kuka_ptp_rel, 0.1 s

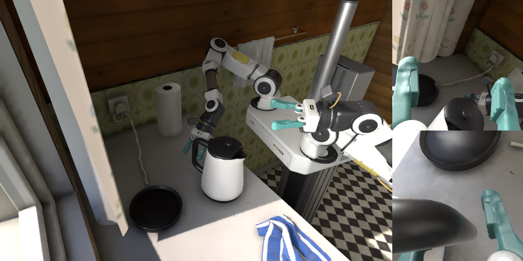R joints 50 63 78 129 46 -33 79, 486 9 117, 64 46 -62, 58 -81 0, 46. L joints 112 104 137 137 121 -46 5, 354 252 410, 85 -52 -7, -51 -85 11, 72. Torso joints 697. Camera 723 674 747, -28 -75 -60, -94 35 0

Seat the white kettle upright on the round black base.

R: PTP_REL {A1 -0.09, A2 -0.06, A3 -0.03, A4 -0.07, A5 0.15, A6 0.03, A7 -0.06}
R: GRIP(5.9)
